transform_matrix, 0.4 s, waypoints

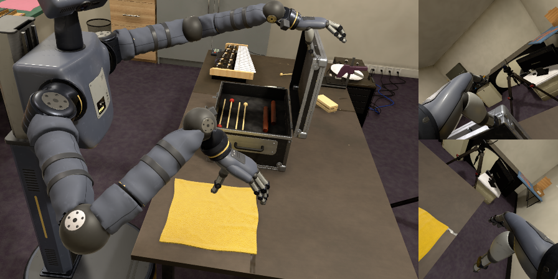R 542 -279 980, 0 0 -100, 100 0 0, 96, tips 15 -12 123, 21 106 124, 4 106 125, -13 107 122, -28 104 102. L 823 290 1163, 57 -1 -82, -82 0 -57, 91, tips 14 0 124, 21 -106 124, 4 -106 125, -13 -107 122, -28 -104 102. Base. Camera 477 -980 1608, -2 82 -57, 100 7 6
right matrix: 0.000 1.000 0.001 0.542 1.000 0.000 0.000 -0.279 0.000 0.001 -1.000 0.980; gripper: 0.096; thumb: 0.015 -0.012 0.123; index: 0.021 0.106 0.124; middle: 0.004 0.106 0.125; ring: -0.013 0.107 0.122; little: -0.028 0.104 0.102
left matrix: -0.007 -0.819 0.574 0.823 -1.000 0.004 -0.006 0.290 0.002 -0.574 -0.819 1.163; gripper: 0.091; thumb: 0.014 0.000 0.124; index: 0.021 -0.106 0.124; middle: 0.004 -0.106 0.125; ring: -0.013 -0.107 0.122; little: -0.028 -0.104 0.102
base: 0.000 0.000 0.000

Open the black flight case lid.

right matrix: 0.000 1.000 0.000 0.543 1.000 0.000 0.000 -0.279 0.000 0.000 -1.000 0.979
left matrix: 0.005 -0.770 0.638 0.862 -1.000 -0.003 0.005 0.287 -0.002 -0.638 -0.770 1.169; gripper: 0.096; thumb: 0.019 0.007 0.123
